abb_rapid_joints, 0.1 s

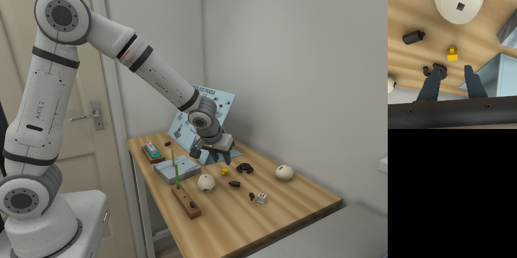R joints -9 18 117 43 27 -75, 575 153 74, 33 37 -87, -74 67 0, 36. Torso joints 427. Camera 408 -517 430, 11 94 -33, 99 -13 -5
MoveAbsJ [-9.1,18.1,117.4,43.1,27.2,-74.8], vmax, fine, tool0;
g_MoveTo 36.0;
Set_torso [426.7];

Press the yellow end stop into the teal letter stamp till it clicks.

MoveAbsJ [-9.2,18.1,117.4,43.0,27.2,-74.7], vmax, fine, tool0;
